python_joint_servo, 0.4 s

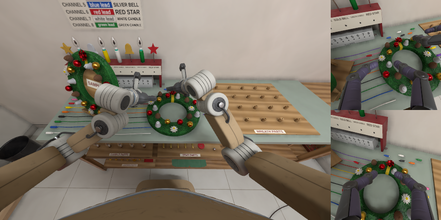R joints 37 -3 -32 104 -4 -88 115, 545 -57 181, 74 20 -64, 27 -96 0, 38, tips 0 -28 146, 0 27 146. L joints 42 13 -57 122 41 -99 99, 480 87 184, 73 -20 -65, -26 -97 0, 36, tips 0 27 146, 0 -26 147. Torso joints 476. Base. Head 0 50. Camera 100 0 541, 64 0 -77, 0 -100 0
right.servo_j([0.646, -0.056, -0.564, 1.819, -0.073, -1.543, 2.000])
right.gripper.move(0.038)
right.move_thumb(0.000, -0.028, 0.146)
right.move_index(0.000, 0.027, 0.146)
left.servo_j([0.740, 0.222, -1.003, 2.124, 0.714, -1.736, 1.721])
left.gripper.move(0.036)
left.move_thumb(0.000, 0.027, 0.146)
left.move_index(0.000, -0.026, 0.147)
torso.move(0.476)
base.move(0.000, 0.000, 0.000)
head.move(-0.001, 0.874)

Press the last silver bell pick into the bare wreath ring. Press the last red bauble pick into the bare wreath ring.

right.servo_j([0.584, -0.005, -0.581, 1.944, -0.066, -1.576, 2.008])
right.gripper.move(0.039)
right.move_thumb(0.000, -0.027, 0.145)
left.servo_j([0.741, 0.324, -1.075, 2.239, 0.683, -1.733, 1.844])
left.gripper.move(0.037)
left.move_index(0.000, -0.027, 0.146)
